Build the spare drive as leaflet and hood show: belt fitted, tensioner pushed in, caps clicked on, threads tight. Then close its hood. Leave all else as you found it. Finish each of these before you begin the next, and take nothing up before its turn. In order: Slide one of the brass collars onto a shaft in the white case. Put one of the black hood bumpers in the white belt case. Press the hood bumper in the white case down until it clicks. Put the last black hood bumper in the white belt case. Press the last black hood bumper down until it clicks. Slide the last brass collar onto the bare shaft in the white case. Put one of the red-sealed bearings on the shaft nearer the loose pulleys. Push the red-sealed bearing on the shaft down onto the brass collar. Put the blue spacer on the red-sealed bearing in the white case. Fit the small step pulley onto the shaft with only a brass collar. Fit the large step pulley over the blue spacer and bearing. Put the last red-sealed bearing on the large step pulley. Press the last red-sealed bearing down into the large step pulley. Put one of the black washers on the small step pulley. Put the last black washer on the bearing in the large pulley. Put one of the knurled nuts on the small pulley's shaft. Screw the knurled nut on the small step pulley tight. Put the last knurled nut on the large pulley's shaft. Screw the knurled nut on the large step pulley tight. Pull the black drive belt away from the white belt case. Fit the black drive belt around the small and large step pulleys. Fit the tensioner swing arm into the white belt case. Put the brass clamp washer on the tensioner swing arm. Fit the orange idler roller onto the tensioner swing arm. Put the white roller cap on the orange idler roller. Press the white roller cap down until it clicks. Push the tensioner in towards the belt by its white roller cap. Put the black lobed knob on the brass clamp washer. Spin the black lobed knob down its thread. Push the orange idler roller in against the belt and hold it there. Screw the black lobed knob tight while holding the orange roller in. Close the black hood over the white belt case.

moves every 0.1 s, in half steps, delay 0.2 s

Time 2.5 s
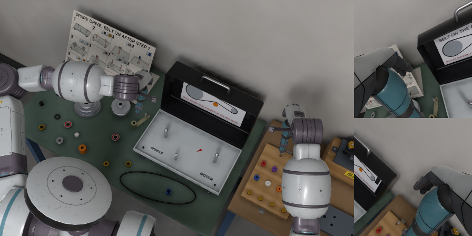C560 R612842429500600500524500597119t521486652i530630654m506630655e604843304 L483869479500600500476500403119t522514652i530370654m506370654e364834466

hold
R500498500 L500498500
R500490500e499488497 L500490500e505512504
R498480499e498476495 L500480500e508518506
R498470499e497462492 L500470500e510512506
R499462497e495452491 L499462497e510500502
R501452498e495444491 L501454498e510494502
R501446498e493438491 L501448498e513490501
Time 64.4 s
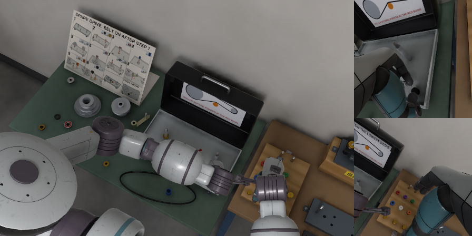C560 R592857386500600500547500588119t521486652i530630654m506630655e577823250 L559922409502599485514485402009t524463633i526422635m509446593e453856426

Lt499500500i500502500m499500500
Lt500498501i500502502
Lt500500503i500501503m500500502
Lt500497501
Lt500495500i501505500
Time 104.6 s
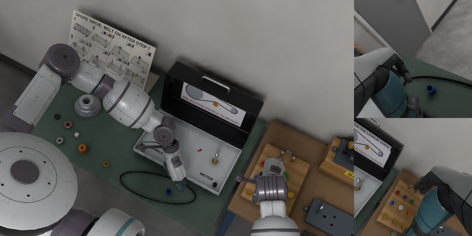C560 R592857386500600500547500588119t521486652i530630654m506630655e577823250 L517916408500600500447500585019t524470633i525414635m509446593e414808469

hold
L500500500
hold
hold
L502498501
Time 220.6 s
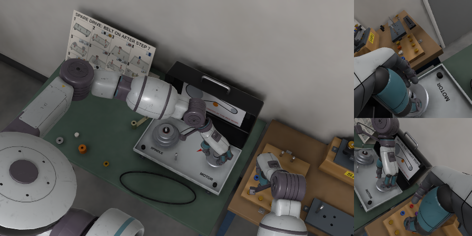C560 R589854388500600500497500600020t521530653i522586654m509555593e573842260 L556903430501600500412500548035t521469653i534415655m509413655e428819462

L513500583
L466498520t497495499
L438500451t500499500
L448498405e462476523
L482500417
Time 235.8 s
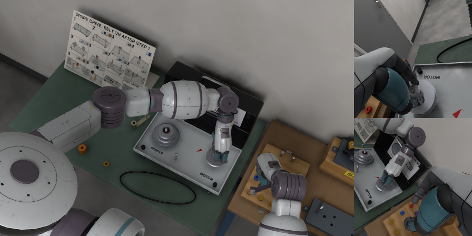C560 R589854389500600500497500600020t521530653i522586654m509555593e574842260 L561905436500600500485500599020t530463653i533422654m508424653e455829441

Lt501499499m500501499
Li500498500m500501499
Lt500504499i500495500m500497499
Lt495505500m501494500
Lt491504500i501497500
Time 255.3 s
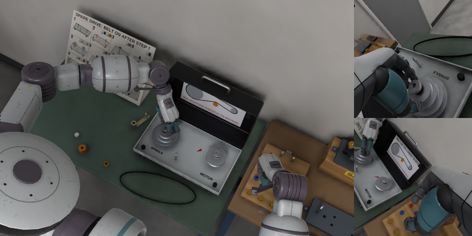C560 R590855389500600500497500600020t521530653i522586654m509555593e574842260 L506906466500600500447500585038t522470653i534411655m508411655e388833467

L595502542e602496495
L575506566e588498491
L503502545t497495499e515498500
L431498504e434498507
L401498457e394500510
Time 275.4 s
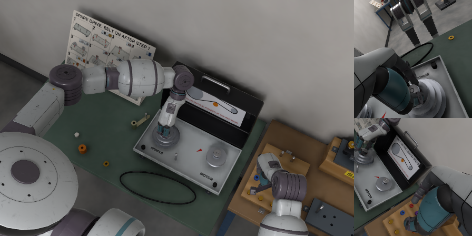C560 R589854389500600500497500600020t521530653i522586654m509555593e574842260 L508908465500600500531500595018t532460652i533421653m508422653e416830463

Lt489461482i498518494m500517492
hold
Lt494479493i499508497m500510496
Lt502500500i500499500m500501500
Lt502501500i500498500m500501500
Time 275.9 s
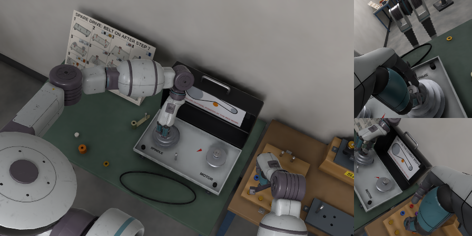C560 R589854389500600500497500600020t521530653i522586654m509555593e574842260 L507908465500600500531500595018t529460652i533424653m509420654e417830463

Lm500500499
Lt499500499i499499500m500500499
Li499499500m500499500
Lt498504499i500495500m500495500
L500500500t493509501i500489501m500491501
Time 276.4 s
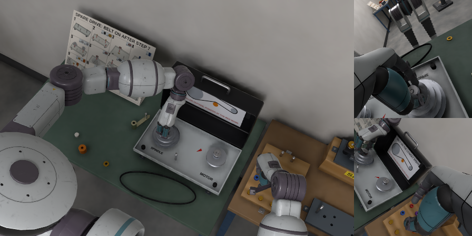C560 R589854389500600500497500600020t521530653i522586654m509555593e573842260 L507908464500600500532500595023t532463652i533421653m509419653e417830462

Lt490511501i500489501
Lt492506501i500495501m500497501
Li500500501
Lt499499500i500502500
hold
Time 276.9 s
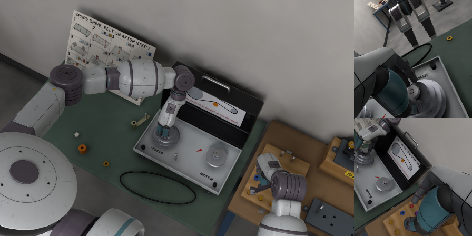C560 R589854388500600500497500600020t521530653i522586654m509555593e574842260 L507908464500600500532500595043t522473653i533410654m509411655e417830462

hold
hold
Lt499500500
L502502501
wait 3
L500490500
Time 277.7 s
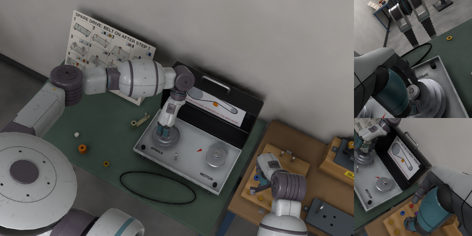C560 R589854389500600500497500600020t521530653i522586654m509555593e574842260 L508908465500600500532500595041t521472653i533412654m509411655e418830462

L500482500
L502482501
L500494500
hold
hold
hold
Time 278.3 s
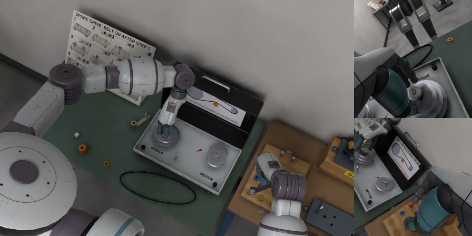C560 R589854389500600500497500600020t521530653i522586654m509555593e574842260 L508905465500600500532500595041t521472653i533412654m509411655e417829463

Lt500501501i500498501m500501499
Lt500510502i499488503m499512493
Lt500524502i495474502m498529472
Lt500533499i490466498m499530455
Lt500531497i491472496m502519454
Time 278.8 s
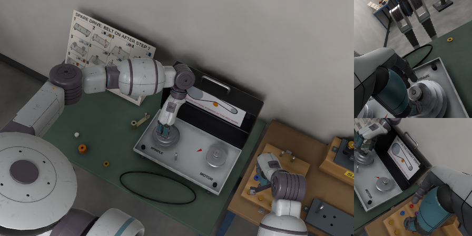C560 R589854389500600500497500600020t521530653i522586654m509555593e574842260 L508905465500600500532500595044t521475654i533408656m508415653e417829463

Li493485496m502506472
Li497495498m500503488
Lm500501493
Lm500500494
hold
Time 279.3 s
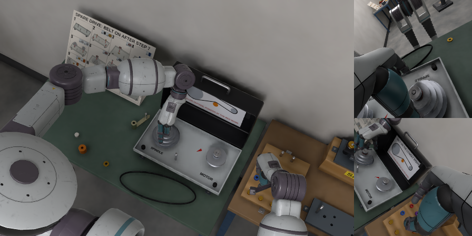C560 R589854389500600500497500600020t521530653i522586654m509554593e574842260 L508905465500600500532500595084t521513652i522373654m508446599e417829463

L502488496500492500500
L506466490500480500500
L513450479500470500500t501497501i500504501
L523448464501464498500t501494501i500507501e471486512
L529456451499460497500t500490501i500509500e472492510
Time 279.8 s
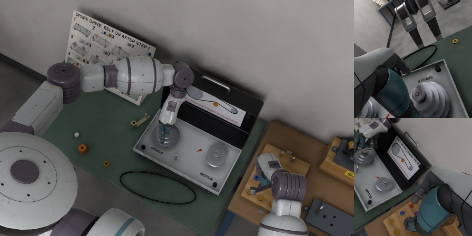C560 R589854389500600500497500600020t521530653i522586654m509555593e574842260 L509901463500600500523500597084t521514652i522374654m508446593e415828464

L534462445498458499500t500489501i500508499e475496507
L536470439498458499500t500490500e479502504
L537476437498460499500t500490500i500505499e481504503
L538482435499460497500t500489500i500507500e483506504
L539486432499460497500t500490499i500509496
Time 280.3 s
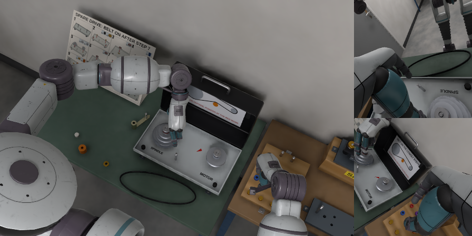C560 R589854389500600500497500600020t521530653i522586654m509554593e573842260 L516891450500600501488499599062t522499653i522388655m508446593e409826466

L538494429499458497500t500490493i500511490
L539500427499458497500t501489486i501510485
L537512427499460497500t502490483i503509485
L535522426499460497500i503509490e500512496
L535532426499460497500t501494493i502509496e504512495
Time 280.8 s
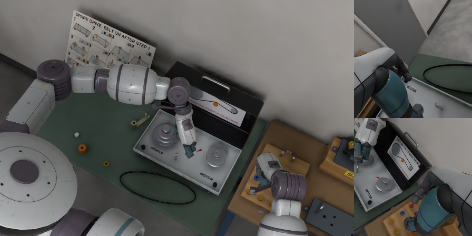C560 R589854389500600500497500600020t521530653i522586654m509555593e574842260 L526889433500600501454499589035t523481644i523405642m508446593e407828466

L534540428498458499500t500492497i501510499
L532548429498460499500t500490498i501510500
L531554431501460498500i500505500
L529560434501460498500t500494500i500504500
L528568438499458497500t500494500i500502500
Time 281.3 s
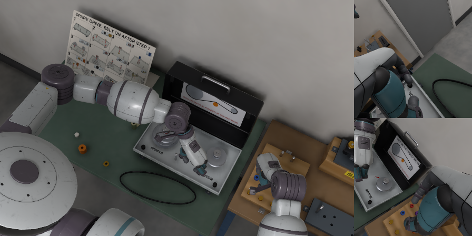C560 R589854389500600500497500600020t521530653i522586654m509555593e574842260 L533897417499600500428499570018t524470634i526418635m508446593e409832464

L523570451499462497500t501499498i501507497m500500499
L515568465501468498500t500503500i500501500m500500501
L508552482501476498500t500501500m500500501e501538481
Lt500497501e499518491
hold
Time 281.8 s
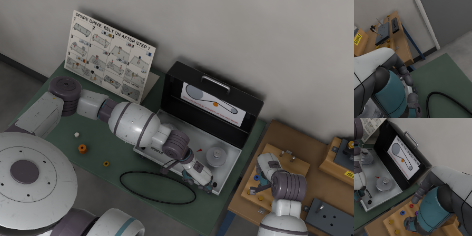C560 R589854388500600500497500600020t521530653i522586654m509555593e574842260 L539913403499600500409500542009t524465632i527425634m508446592e413842459

L500502500t501492497i502508496m500500497
Lt500499500i500499500m500500499
hold
Lm500500501
L500514496m500500501
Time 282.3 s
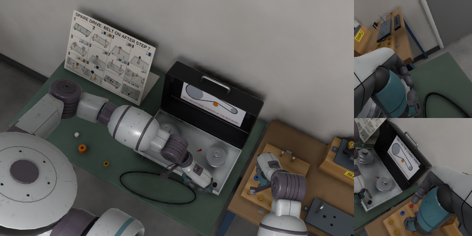C560 R589854389500600500497500600020t521530653i522586654m509555593e574842260 L540917402500600500407500537004t525460632i527425634m508446592e413845458

L501536487500502500500
L500560478500504500500
L500570474500506500500
L499566480
L500550489
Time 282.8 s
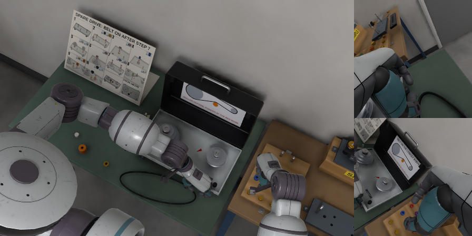C560 R589854389500600500497500600020t521530653i522586654m509555593e574842260 L540925399500600500408500539007t525462633i526422635m508446593e414848455

L500536496
L499532497500502500500
L498526499
hold
hold
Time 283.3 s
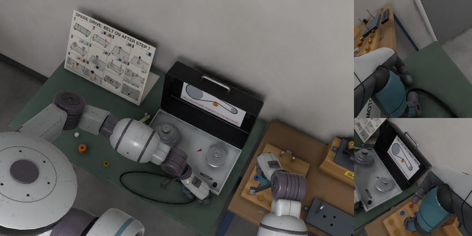C560 R589854389500600500497500600020t521530653i522586654m509555593e574842260 L540936397500600500409500541007t525461633i526422634m508446593e415855451

hold
Lt499500501
Li499500502
L499506502
L499504502t500498501
Lt500495500i500503501
Li500504501
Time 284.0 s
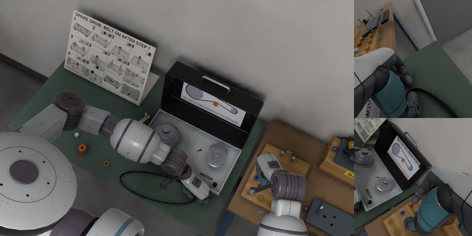C560 R589854388500600500497500600020t521530653i522586654m509555593e574842260 L540936397500600499409500541007t524461633i526423635m508446593e415855451

Lt500496500i500505501
Lt500497500i500504501
Lt500497500i500504501
Lt500497500i500504501
Lt500496500i500504501
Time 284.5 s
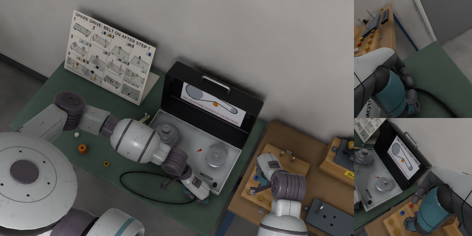C560 R589854388500600500497500600020t521530653i522586654m509554593e574842260 L540936397500600499409500541000t524456633i527428635m508446593e415855451

Lt500496500i500504501
Lt500496500i500504500
Lt500495500i501505500
Lt500499499i500501500
Lt500497498i500503499m500500499
Lt501494496i501505497m500500496
Lt501493496i501507497
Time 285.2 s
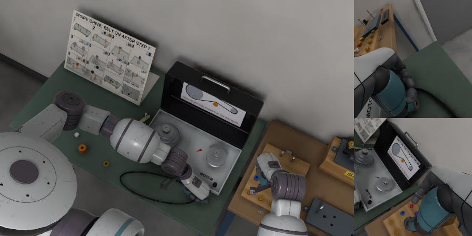C560 R589854388500600500497500600020t521530653i522586654m509554593e574842260 L540936397500600500409500541000t524452635i528433636m508446593e415855451

Lm500500496
Lm500500496
Lm500500496
Lm500500496
Lm500500496
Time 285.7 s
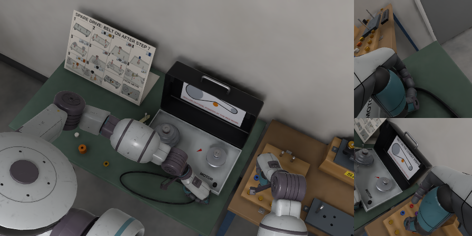C560 R589854388500600500497500600020t521530653i522586654m509555593e574842260 L540936397500600500409500541000t524452634i528433635m509446588e415855451

L497500501m500500496e501494503
L497492501m500500496e500490506
L495486491500504500500e502488505
L493488475500510500500i501506497m500499498e505492504
L490492461500516500500e511492500
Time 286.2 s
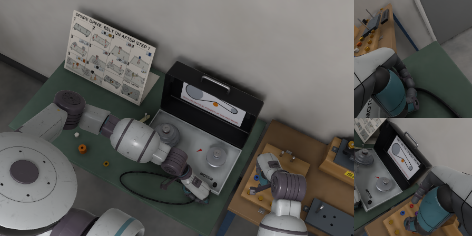C560 R589854389500600500497500600020t521530653i522586654m509555593e574842260 L540936397500600500409500541000t524452634i528433635m509445582e415854452

L486498451500520500500m500499499e512496498
L488498452500520500500e512494498
L488504456500516500500e512498496
L492506466500512500500
L493508475500508500500
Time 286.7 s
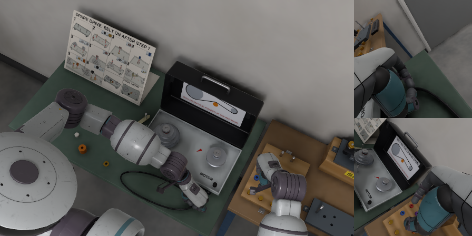C560 R589854389500600500497500600020t521530653i522586654m509555593e574842260 L537934388500600500415500553000t524452634i528433636m509444579e417852452

L495510485
hold
hold
hold
Lt501494497i501504498m500500501
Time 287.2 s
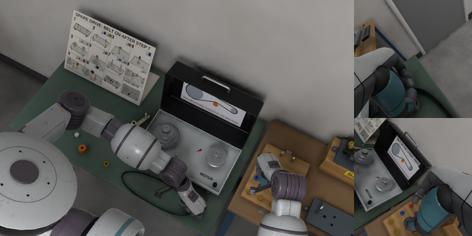C560 R589854389500600500497500600020t521530653i522586654m509555593e574842260 L535935383500600500419500558000t524452634i528433636m509444579e419853451

Lt500500498i500498499m500501506
Lt500506499i499491500m500502510
Lt500509499i499489500m500500508
Lm500499508
Li499496500m500500505
hold
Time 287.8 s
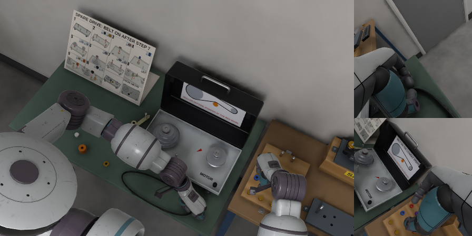C560 R589854389500600500497500600020t521530653i522586654m509555593e574842260 L535935383500600500418500558001t524457633i527426635m509446588e419853451

hold
hold
hold
L487470510
L471442523499498502500
L449432544499494502500
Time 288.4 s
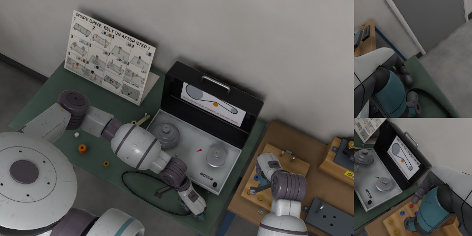C560 R589854389500600500497500600020t521530653i522586654m509555593e574842260 L535935383500600500419500558007t524461633i526422635m509446593e419853451

L429448557499494502500
L418458568499492502500e406460543
L416462573498492504500e403456540
L416468573498490504500e399458534
L415472575499490502500
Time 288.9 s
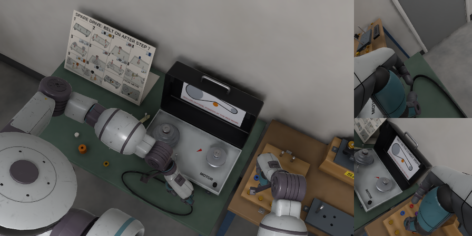C560 R589854389500600500497500600020t521530653i522586654m509555593e573843260 L520921395500600500416500554007t524461633i526422635m509446593e403845460

L415474575499490502500
L416474578499488502500
L420474579499486502500
L421476580499486502500e401458504
L422476583499486502500e404456501
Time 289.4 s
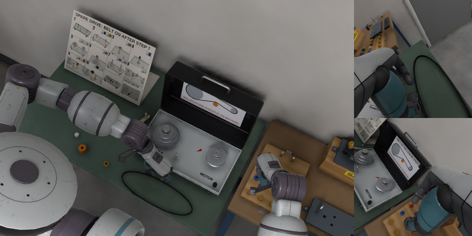C560 R589854389500600500497500600020t521530653i522586654m509555593e573843260 L499914415499600499411499545007t524461633i526422635m509446593e376836466

L422478583499484502500e405458495
L424478583499482502500e405464489
L424476583500480500500e407464483
L423476581500478500500e408464477
L420476579502478501500e407464473
